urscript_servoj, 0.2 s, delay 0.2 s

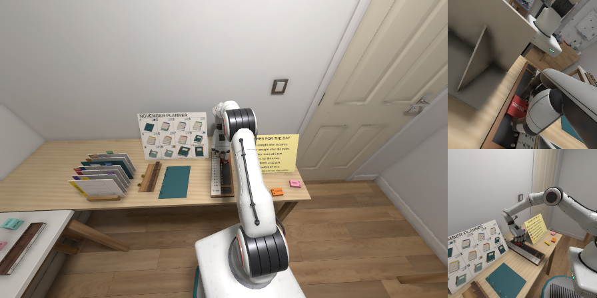R joints 11 53 69 -32 114 149, 599 -108 39, 3 1 -100, -94 33 -3, 38, tips 21 25 177, 21 105 178, 9 64 89, -14 60 80, -32 60 72. Torso joints 475. Base. Camera 17 126 782, 64 -25 -73, -37 -93 0
servoj([0.1993, 0.9197, 1.2051, -0.5595, 1.9873, 2.5945])
rq_move(183)
set_thumb([0.021, 0.025, 0.177])
set_index([0.021, 0.105, 0.178])
set_middle([0.009, 0.064, 0.089])
set_ring([-0.014, 0.060, 0.080])
set_little([-0.032, 0.060, 0.072])
set_torso([0.475])
set_base([0.000, 0.000, 0.0000])

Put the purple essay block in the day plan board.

servoj([0.1857, 0.8236, 1.1646, -0.7539, 2.2035, 2.3886])
rq_move(143)
set_thumb([0.021, 0.010, 0.177])
set_index([0.021, 0.122, 0.178])
set_middle([0.009, 0.062, 0.099])
set_ring([-0.014, 0.058, 0.088])
set_little([-0.030, 0.056, 0.080])
set_base([0.000, 0.000, -0.0002])
